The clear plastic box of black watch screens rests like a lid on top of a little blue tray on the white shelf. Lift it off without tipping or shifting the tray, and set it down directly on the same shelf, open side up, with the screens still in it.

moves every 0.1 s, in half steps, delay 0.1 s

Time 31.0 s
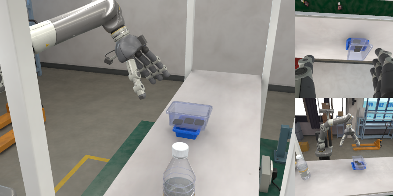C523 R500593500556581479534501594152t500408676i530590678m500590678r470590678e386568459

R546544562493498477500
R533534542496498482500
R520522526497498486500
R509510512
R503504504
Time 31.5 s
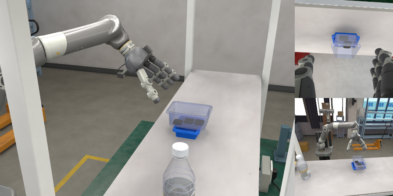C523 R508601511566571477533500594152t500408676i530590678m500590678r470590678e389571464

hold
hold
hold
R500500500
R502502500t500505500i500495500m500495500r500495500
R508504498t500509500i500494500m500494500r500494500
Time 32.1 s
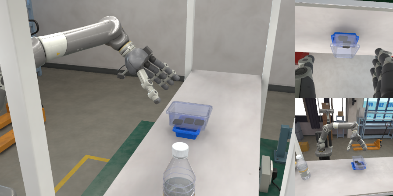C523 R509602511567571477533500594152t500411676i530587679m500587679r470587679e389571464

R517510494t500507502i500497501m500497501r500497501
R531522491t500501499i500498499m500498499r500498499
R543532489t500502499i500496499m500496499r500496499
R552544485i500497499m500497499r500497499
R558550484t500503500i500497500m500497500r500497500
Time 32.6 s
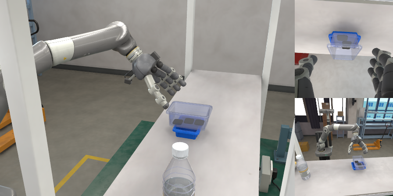C523 R518609509566571477533500594142t500417676i530581678m500581678r470581678e395575465

R554548485t500507502i500495501m500495501r500495501
R544542487t500517503i500490502m500490502r500490502
R534532487t500501500i500498500m500498500r500498500
R525524491t500495498i500503499m500503499r500503499
R517518492
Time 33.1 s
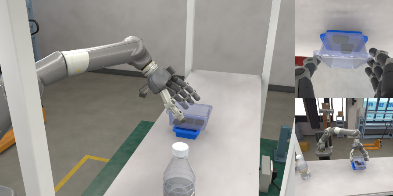C523 R530619505566571477533500594131t500423677i530577679m500577679r470577679e402581466

R511514496
R505506497
hold
R500498500
hold
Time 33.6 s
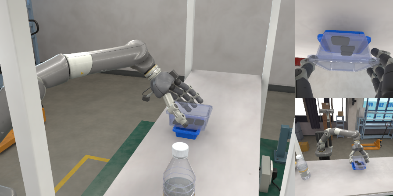C523 R531621505567571477533500594137t500419676i530579678m500579678r470579678e404581466

Rt500507500i500495500m500495500r500495500
Rt500514500i500488500m500488500r500488500
Ri500488500m500488500r500488500
Ri500488500m500488500r500488500
Rt500504500i500488500m500488500r500488500
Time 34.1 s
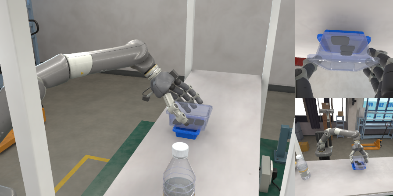C523 R531621505567571477533500594112t500431676i530566678m500566678r470566678e404581466

Rt500504500i500488500m500488500r500488500
Rt500506500i500488500m500488500r500488500
Rt500498500i500501500m500501500r500499500
Rt500501501i500503500m500503500r500498500
Rt500506501i500502500m500501500r500497500
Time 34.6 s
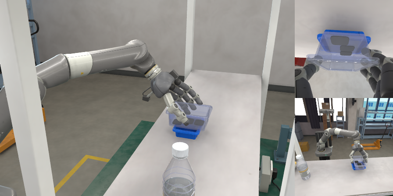C523 R531621505567571477533500594105t500430676i530557678m500558678r470561678e404581466

Rm500498500
R500492500t500512500i500493500m500492500r500490500
R498484500t500510500r500489500
R498474498
R500466498r500488500
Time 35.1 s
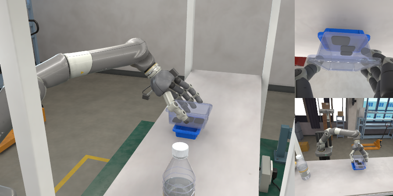C523 R531618505567571477533500594100t500434676i530553678m500557678r470561678e404582466

R500472500
R500482500
hold
hold
hold
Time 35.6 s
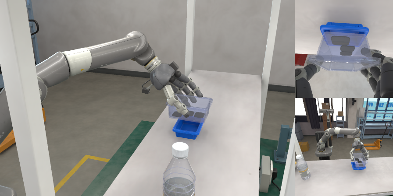C523 R531614505567571477533500594100t500433676i530553678m500556678r470561678e404582467

R500498498
R496498491
R492500481
R486498462
R480498445
R475498428500500500500
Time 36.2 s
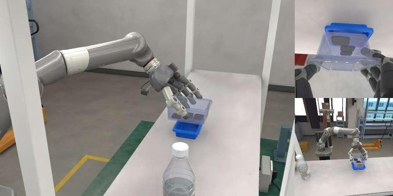C523 R529614499567571477533500594100t500433676i530553678m500556678r470561678e399576461

R470498418
R470498414
R467500413
R468506415
R470514418
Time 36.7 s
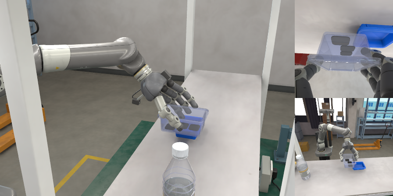C523 R521614476567570477533500595100t500433676i530552678m500556678r470561678e384565448

R478532433
R484548452
R491550475
R496542493
R500532500
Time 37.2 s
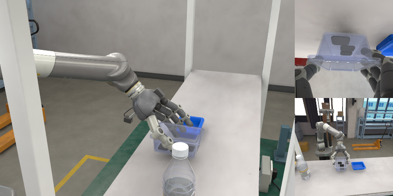C523 R517624462567571477533500594100t500433676i530552678m500556678r470561678e379563444

R500524500
R498516500
R498512500
hold
hold
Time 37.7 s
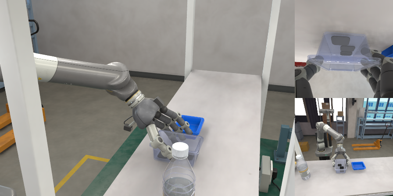C523 R517630463567571477533500594100t500433676i530552678m500556678r470561678e379563444

Rt500507501i500499500m500495500r500492500
Rt500502500m500498500r500497500
Rt500499500i500501500m500501500r500501500
Rt500498500i500502500m500502500r500502500
Rt500497500i500504500m500503500r500503500
Rt500496500i500505500m500504500r500504500
Rt500490500i500517500m500514500r500511500
R500500500t500490500i500518500m500515500r500511500
Rt500495500r500507500
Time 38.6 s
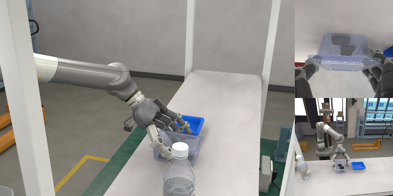C523 R517630463567571477533500594119t500425676i530565679m500567678r470570678e380563444

Rt500500501
Rt500501500
Rt500501500i500501500
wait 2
R498498500
R492492502
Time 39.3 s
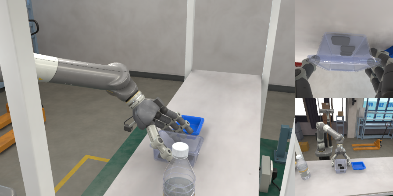C523 R517630463567571477533500594127t500424676i530574678m500574678r470574678e379563444

R483484506
R471470510
R460456515
R445442520
R435432522
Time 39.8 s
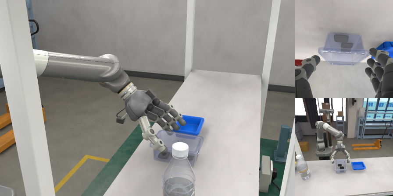C523 R507620466567571477533500595127t500424676i530574678m500574678r470574678e370560444

R439434521
R449444519
R464460514
R477474507
R490490502
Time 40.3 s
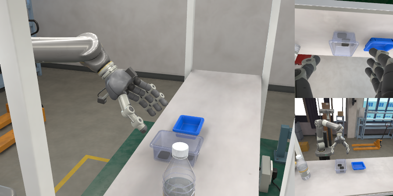C523 R494607470567571477533500594127t500424676i530574678m500574678r470574678e360558443

hold
R502500500
hold
hold
hold
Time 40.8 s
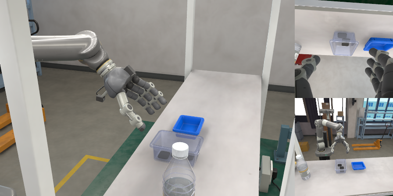C523 R495607470567571477533500594127t500424676i530574678m500574678r470574678e360558443

hold
hold
hold
hold
hold
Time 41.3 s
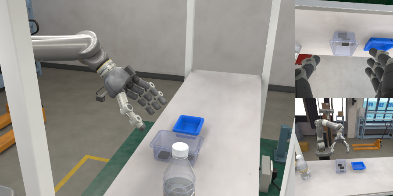C523 R495607470567571477533500594127t500424676i530574678m500574678r470574678e360558443

done
